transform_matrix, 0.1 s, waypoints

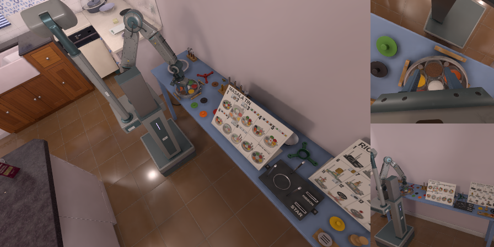R -95 -312 65, 0 0 -100, 88 48 0, 57. Base. Camera -980 49 993, 54 -18 -82, -54 -82 -18
matrix: -0.484 0.875 0.002 -0.095 0.875 0.484 0.002 -0.312 0.001 0.002 -1.000 0.065; gripper: 0.057
base: 0.000 0.000 0.000

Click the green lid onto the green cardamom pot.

matrix: -0.500 0.866 0.003 -0.105 0.866 0.500 0.001 -0.312 -0.001 0.003 -1.000 0.073; gripper: 0.056
base: 0.001 0.000 0.000
